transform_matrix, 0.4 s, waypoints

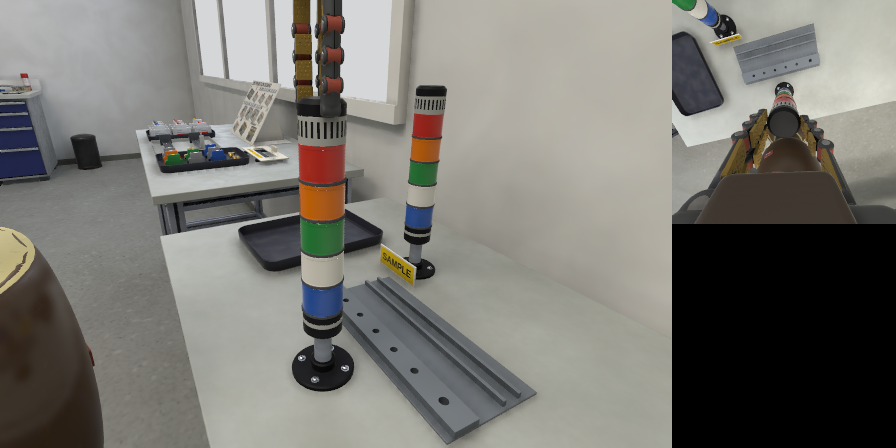R 416 -265 377, 0 0 -100, -56 -83 0, 52. Camera 93 -549 405, 71 58 -39, 63 -77 1
matrix: 0.827 -0.562 0.002 0.416 -0.562 -0.827 0.002 -0.265 0.000 -0.003 -1.000 0.377; gripper: 0.052

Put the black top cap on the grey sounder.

matrix: 0.827 -0.563 -0.007 0.415 -0.563 -0.827 0.004 -0.264 -0.008 0.001 -1.000 0.365; gripper: 0.042
